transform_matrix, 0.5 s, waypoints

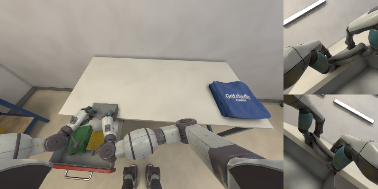R 411 232 817, 63 12 -77, 75 14 64, 28, tips 22 32 153, 30 80 155, 6 81 155. L 433 359 835, 54 -18 -82, -78 25 -57, 6, tips 23 -46 153, 30 -73 154, 6 -72 155. Base. Head 0 55. Camera 153 0 1489, 57 0 -82, 0 -100 0
right matrix: -0.185 0.753 0.632 0.411 0.983 0.144 0.117 0.232 -0.003 0.642 -0.766 0.817; gripper: 0.028; thumb: 0.022 0.032 0.153; index: 0.030 0.080 0.155; middle: 0.006 0.081 0.155
left matrix: -0.306 -0.781 0.544 0.433 -0.952 0.250 -0.177 0.359 0.003 -0.572 -0.820 0.835; gripper: 0.006; thumb: 0.023 -0.046 0.153; index: 0.030 -0.073 0.154; middle: 0.006 -0.072 0.155
base: 0.000 0.000 0.000
head: 0.001 0.959

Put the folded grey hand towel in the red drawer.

right matrix: -0.186 0.754 0.630 0.409 0.983 0.144 0.117 0.233 -0.002 0.641 -0.768 0.822; gripper: 0.008; thumb: 0.021 0.041 0.153; index: 0.030 0.068 0.154; middle: 0.006 0.070 0.154
left matrix: -0.306 -0.786 0.537 0.434 -0.952 0.252 -0.173 0.360 0.001 -0.564 -0.826 0.835; gripper: 0.000; thumb: 0.026 -0.080 0.138; index: 0.029 -0.051 0.145; middle: 0.007 -0.058 0.149
